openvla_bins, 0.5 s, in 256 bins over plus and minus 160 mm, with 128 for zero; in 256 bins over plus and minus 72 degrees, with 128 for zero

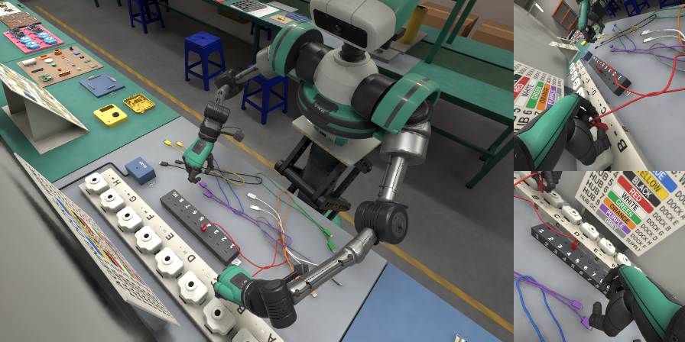R -179 21 911, -5 66 75, -59 58 -56, 11, tips 17 28 107, 18 65 108, 6 43 74, -10 40 66, -22 39 60. L -58 304 686, -21 70 69, 65 62 -43, 2, tips 19 -34 108, 18 -56 109, 7 -45 63, -10 -43 56, -22 -42 51. Base. Camera 796, 6 -67 -74

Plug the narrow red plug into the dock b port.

128 128 128 128 128 128 30 128 128 128 128 128 128 128 128 128 128 128 128 128 128 128 126 143 136 129 128 124 2 128 128 128 128 128 128 128 128 128 128 128 128 128 128 128 128 128 128
